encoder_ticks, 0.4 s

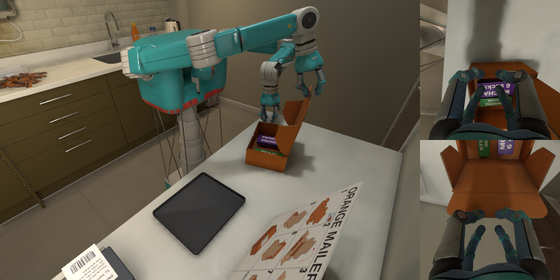R joints 106 15 -69 46 87 -84 -12, 606 22 1097, 32 11 -94, 39 89 24, 30, tips 0 -21 123, 21 0 123, 0 22 123, -21 0 123. L joints 84 38 -78 103 -98 86 147, 437 98 901, 9 4 -100, 43 90 8, 30, tips 0 22 124, 21 0 123, 0 -22 123, -22 0 123. Torso joints 423. Base. Camera 795 -690 1377, -55 60 -58, 75 66 -3
3259,2224,1259,2567,3036,1089,1914,30,0,-21,123,21,0,123,0,22,123,-21,0,123,2998,2484,1164,3224,931,3021,3716,30,0,22,124,21,0,123,0,-22,123,-22,0,123,423,0,0,2048

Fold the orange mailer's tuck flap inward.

3228,2162,1258,2464,3048,1057,1857,30,0,-21,123,22,0,123,0,22,123,-22,0,123,2965,2470,1148,3198,912,2996,3700,31,0,22,124,21,0,124,0,-22,123,-22,0,123,423,0,0,2048
